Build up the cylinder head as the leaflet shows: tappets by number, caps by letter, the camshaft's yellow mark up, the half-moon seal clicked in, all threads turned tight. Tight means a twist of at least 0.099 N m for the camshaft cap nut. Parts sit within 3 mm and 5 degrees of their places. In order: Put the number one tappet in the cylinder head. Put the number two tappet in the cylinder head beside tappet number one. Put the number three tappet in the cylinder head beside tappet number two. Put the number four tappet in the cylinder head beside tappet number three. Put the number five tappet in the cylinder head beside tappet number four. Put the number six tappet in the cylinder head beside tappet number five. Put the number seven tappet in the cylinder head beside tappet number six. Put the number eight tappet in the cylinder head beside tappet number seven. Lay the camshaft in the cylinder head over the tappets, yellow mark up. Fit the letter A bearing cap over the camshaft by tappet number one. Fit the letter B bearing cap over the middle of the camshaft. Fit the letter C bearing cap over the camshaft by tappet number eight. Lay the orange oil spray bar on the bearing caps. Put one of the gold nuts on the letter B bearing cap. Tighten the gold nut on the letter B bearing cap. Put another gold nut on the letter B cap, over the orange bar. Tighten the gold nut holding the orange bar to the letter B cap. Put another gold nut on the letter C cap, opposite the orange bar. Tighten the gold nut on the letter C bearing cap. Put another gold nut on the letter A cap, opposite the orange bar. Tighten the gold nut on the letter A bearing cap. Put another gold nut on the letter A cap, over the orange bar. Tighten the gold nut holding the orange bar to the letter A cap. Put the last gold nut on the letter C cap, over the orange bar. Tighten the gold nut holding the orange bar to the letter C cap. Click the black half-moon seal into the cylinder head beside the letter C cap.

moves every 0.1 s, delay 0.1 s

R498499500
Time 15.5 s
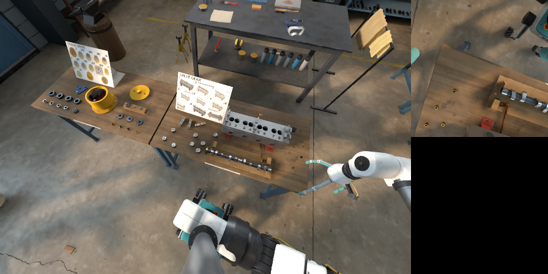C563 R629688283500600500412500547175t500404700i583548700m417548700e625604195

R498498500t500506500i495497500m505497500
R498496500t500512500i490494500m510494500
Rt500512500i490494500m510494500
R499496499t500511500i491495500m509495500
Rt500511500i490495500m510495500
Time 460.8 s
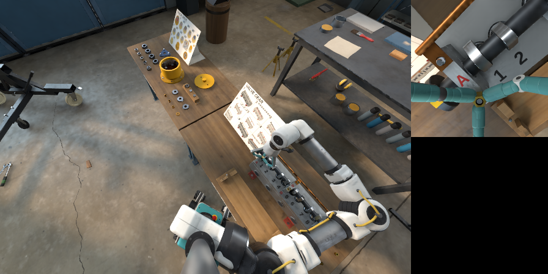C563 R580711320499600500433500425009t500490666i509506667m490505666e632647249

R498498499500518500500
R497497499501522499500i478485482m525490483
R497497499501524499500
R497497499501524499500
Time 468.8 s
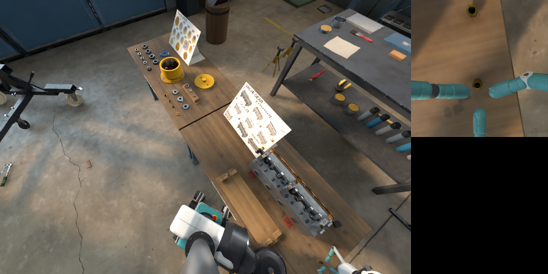C563 R647746192501600500479501402026t500481667i517510667m484510667e586654129

R500498501
R500498502
hold
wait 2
R498511501499497501500
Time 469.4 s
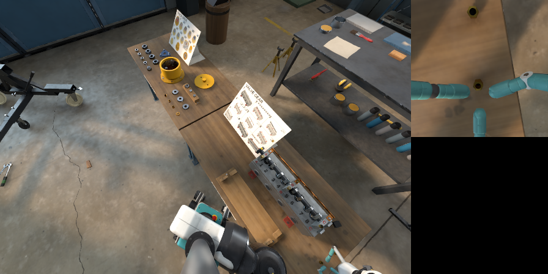C563 R648746192501600500479501402026t500481667i517510667m484510667e586654129

R498522502499494501500
R498531502499492501500e511508506
R498530502500492501500e509509505
R498521501500494500500
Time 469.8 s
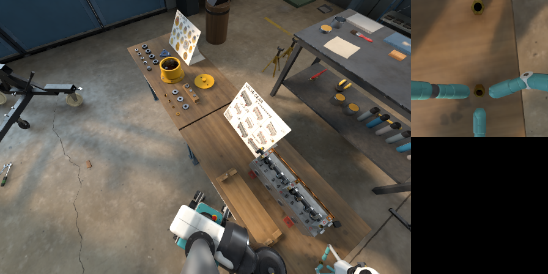C563 R647753193500600499485499401026t500481667i517510667m484510667e588654130

hold
hold
hold
hold
R499499500t500505500i496498500m504497500
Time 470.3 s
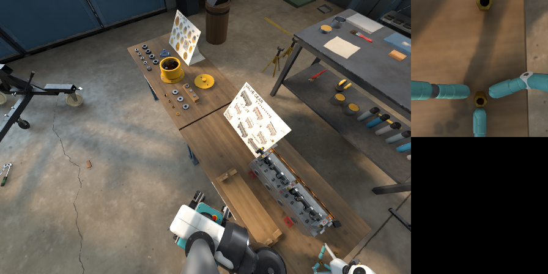C563 R647757193500600499490499401026t500481667i517510667m484510667e590656131

hold
Rt500505500i496497500
Rt500505500i496497500m504498500
Rt500505500i496497500m504498500
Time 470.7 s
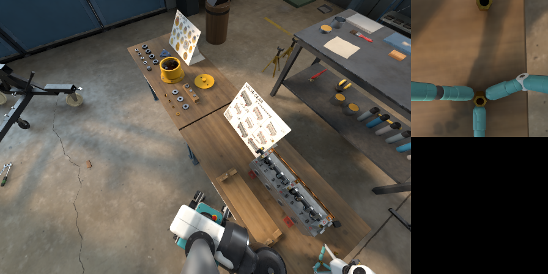C563 R647757193500600500489500401016t500486667i513507667m488507667e589656131

Rt500505500i496498500
Rt500501500i499500500m501500500
Rt500503497i496498497m504498497
Rt500505496i492495495m507495495
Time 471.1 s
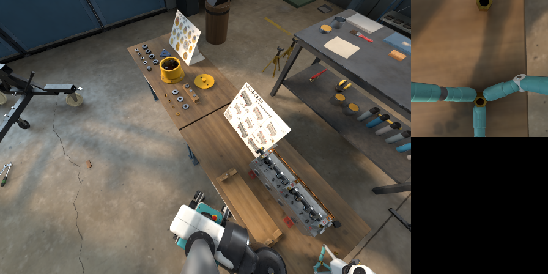C563 R647757193500600500489500401010t500489668i510506668m490506668e589656131

Rt500507495i491494494m509494494
R499491501
R499478501i492495495
R497460506500498500500t500506497e497493498
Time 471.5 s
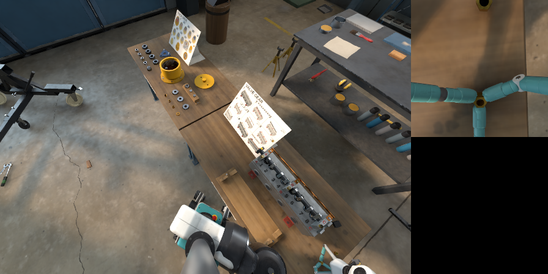C563 R647756193500600500489500401008t500490666i509505667m490505666e589656131

R493444514500493501500m508496496e499491499
R489432524500485501500e502490500
R486425532500477500500e509491506
R483423538500468500500e515492509
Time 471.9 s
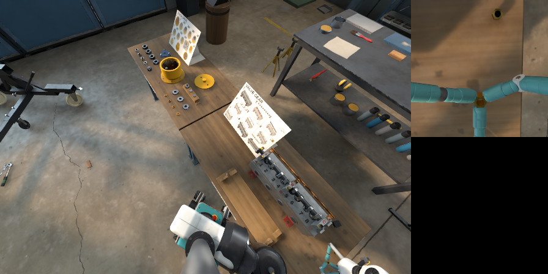C563 R646739198500600500499500400008t500491666i509505667m490506666e588653131

R481423542500462500500e522493514
R479426546500457501500e530494519
R477431551500453501500
R474439559500449501500e545489534
